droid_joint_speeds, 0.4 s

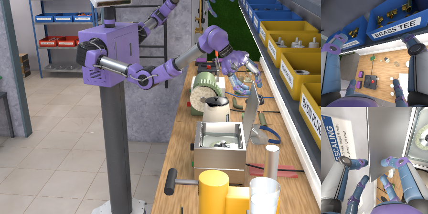R joints 72 3 55 50 -112 -114, 896 -238 363, 58 19 -79, -75 50 -43, 60, tips 0 -40 179, 39 0 179, 0 39 179, -39 0 179. L joints 45 99 108 -158 120 -75, 465 695 616, 58 60 -55, 77 -63 13, 195, tips 0 110 179, 110 0 179, 0 -110 179, -110 0 179. Camera 1217 -1780 888, -42 83 -37, 90 44 -3

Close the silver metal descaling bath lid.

[-0.06, 0.00, 0.05, 0.00, 0.01, -0.01, 0.69, 0.000, 0.000, 0.000, 0.000, 0.000, 0.000, 0.000, 0.000, 0.000, 0.000, 0.000, 0.000, 0.00, 0.00, 0.00, 0.00, 0.00, 0.00, 0.00, 0.000, 0.000, 0.000, 0.000, 0.000, 0.000, 0.000, 0.000, 0.000, 0.000, 0.000, 0.000]
